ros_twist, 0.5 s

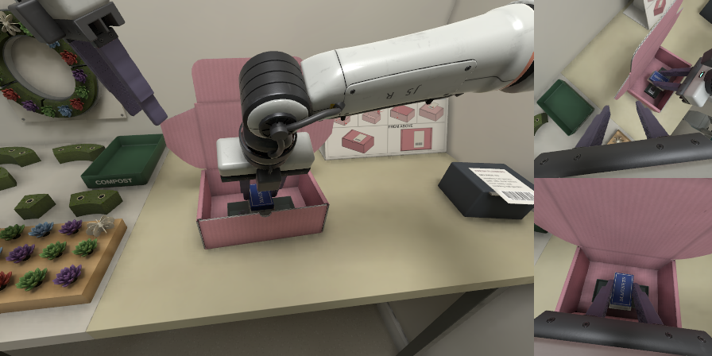R 495 -61 70, 50 -1 -87, -1 -100 0, 44. L 542 120 230, 23 -24 -94, -71 -70 0, 60. Base. Head -10 37. Camera 156 -15 362, 79 -14 -60, -17 -98 0

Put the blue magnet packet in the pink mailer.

right_twist: {linear: {x: -0.001, y: -0.001, z: -0.012}, angular: {x: -0.01, y: -0.02, z: 0.00}}
right_gripper: {position: 0.059}
left_twist: {linear: {x: 0.033, y: -0.033, z: -0.003}, angular: {x: 0.00, y: -0.01, z: 0.00}}
left_gripper: {position: 0.060}
cmd_vel: {linear: {x: 0.000, y: 0.000}, angular: {z: 0.000}}
head: {pan: 0.00, tilt: 0.00}
